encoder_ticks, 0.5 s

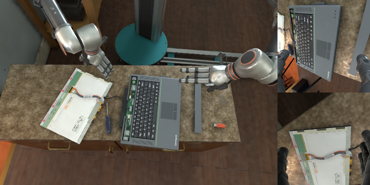R joints 98 -6 -116 61 -73 78 150, 558 69 782, 2 -14 -99, -5 99 -14, 126, tips 0 -76 145, 23 74 147, 0 74 147, -23 74 147. L joints 96 96 -106 92 -60 72 100, 436 521 838, 19 -48 -86, -32 80 -52, 125, tips 0 72 146, 23 -102 130, 0 -71 147, -23 -102 130. Torso joints 557. Base. Camera 840 472 1568, -32 -19 -93, -50 87 -1
3167,1978,727,2741,1214,2932,3751,126,0,-76,145,23,74,147,0,74,147,-23,74,147,3136,3145,843,3100,1364,2866,3188,125,0,72,146,23,-102,130,0,-71,147,-23,-102,130,557,0,0,2048

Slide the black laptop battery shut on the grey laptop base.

3201,2004,740,2801,1226,2947,3777,126,0,-75,145,23,74,147,0,74,146,-23,74,147,3156,3153,831,3106,1359,2875,3192,126,0,76,145,23,-103,129,0,-74,147,-23,-103,129,558,0,0,2048
